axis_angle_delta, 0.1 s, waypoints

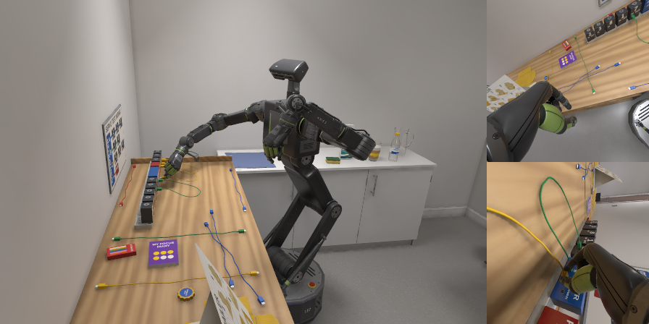R 595 -304 53, 68 -20 -71, 26 97 -3, 1, tips 16 36 124, 16 59 126, 7 45 63, -10 43 56, -22 42 51. L 378 364 336, -24 -1 -97, -97 10 24, 7, tips 15 -31 125, 16 -62 126, 6 -44 74, -10 -40 65, -22 -39 59. Base. Camera 1130 1360 781, -49 -80 -35, -86 51 3

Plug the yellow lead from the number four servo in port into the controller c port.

right position: 0.2 -0.1 0.0; rotation: -0.35 -0.94 -0.03 0.1; gripper: 0.0; thumb: 0.3 2.5 -1.0; index: 0.5 -2.6 -1.2; middle: 0.0 -0.1 0.1; ring: 0.0 0.0 0.0; little: 0.1 -0.1 0.1
left position: 0.0 0.0 0.0; rotation: -0.69 0.72 -0.09 0.3; gripper: 0.7; thumb: 0.1 0.1 0.0; index: -0.1 0.1 0.0; middle: 0.0 0.0 0.0; ring: 0.0 0.0 0.0; little: 0.1 0.0 -0.1
base: 0.0 0.0 -0.1
